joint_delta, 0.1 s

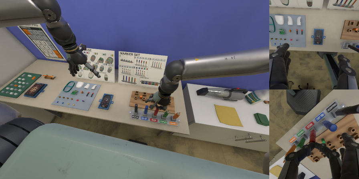R joints 105 23 -111 123 -71 3 131, 401 -79 171, 0 -1 -100, 54 84 -1, 0, tips 0 -6 144, 23 80 144, 0 5 146, -23 80 144. L joints 147 60 -138 116 -83 24 -134, 448 378 329, 0 0 -100, 0 -100 0, 126, tips 0 76 145, 23 -74 147, 0 -74 147, -23 -74 147. Torso joints 810. Base. Camera 127 17 706, 57 12 -81, 21 -98 0

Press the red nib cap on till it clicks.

R498500498500501497500500t500515493i500499500m500476487r500499500 B500500500
